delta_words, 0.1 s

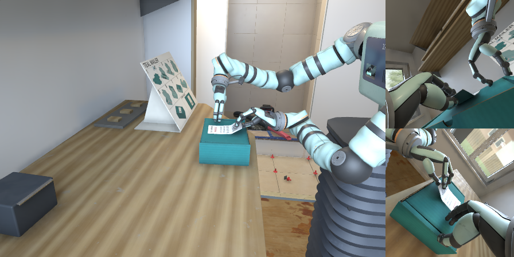R 96 334 1009, -7 100 0, -20 -2 -98, 30, tips 12 18 104, 18 62 106, 4 60 105. L 153 326 909, -87 50 1, 49 83 26, 0, tips 14 -33 105, 22 -39 105, 4 -45 105. Base. Camera 416, 0 35 94, 100 0 0

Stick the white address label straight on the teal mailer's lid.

R left 5 up 8 near 9 tipaway 0 open 1t501500500i500502500m500500500 L left 1t505484494i495508496m500506497 B500500500
